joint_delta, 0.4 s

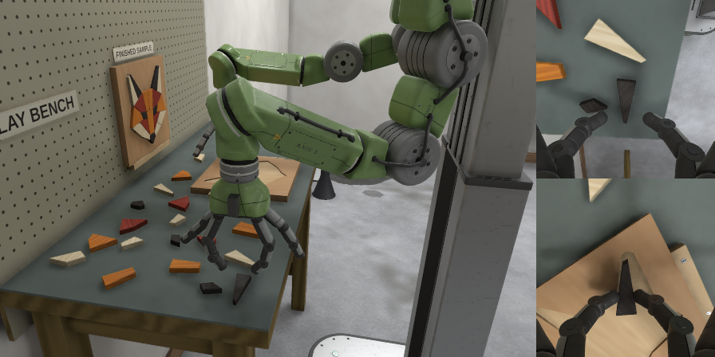R joints -3 -19 78 35 142 116 -96, 498 -178 50, 0 0 -100, -50 -87 0, 126, tips 18 -104 127, 18 106 126, -18 15 148, -18 -15 148. L joints 31 -25 29 111 116 152 88, 312 338 54, 0 0 -100, -100 -5 0, 126, tips 18 95 134, 18 -104 127, -18 -28 147, -18 28 147. Torso joints 792. Base. Camera 142 895 449, 20 -90 -39, -98 -22 0

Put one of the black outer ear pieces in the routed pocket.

R502514473495515479509500t500500501i500500500m500493498r500507498 L495520441511552436553500t500500500i500498498m500500500r500500500 B500500500
